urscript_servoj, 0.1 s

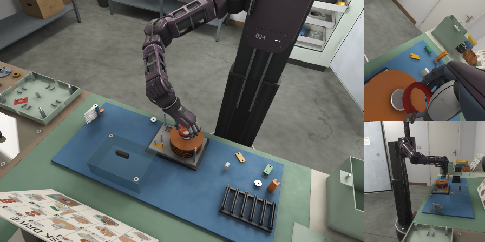R joints 56 50 -68 85 105 -69 -74, 469 -179 151, 1 0 -100, -10 99 0, 50, tips 14 9 105, 18 72 106, 4 72 105, -10 66 102, -23 68 92. Torso joints 826. Base. Camera 987 -20 799, -63 -22 -74, -37 93 5
servoj([0.9697, 0.8803, -1.1851, 1.4779, 1.8267, -1.1995, -1.2838])
rq_move(97)
set_thumb([0.014, 0.009, 0.105])
set_index([0.018, 0.072, 0.106])
set_middle([0.004, 0.072, 0.105])
set_ring([-0.010, 0.066, 0.102])
set_little([-0.023, 0.068, 0.092])
set_torso([0.826])
set_base([0.000, 0.000, 0.0000])

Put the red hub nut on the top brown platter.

servoj([0.9980, 0.8716, -1.2652, 1.4703, 1.8692, -1.2308, -1.4143])
rq_move(143)
set_thumb([0.014, 0.021, 0.103])
set_index([0.018, 0.065, 0.105])
set_middle([0.003, 0.068, 0.105])
set_torso([0.827])
set_base([0.000, 0.000, -0.0001])
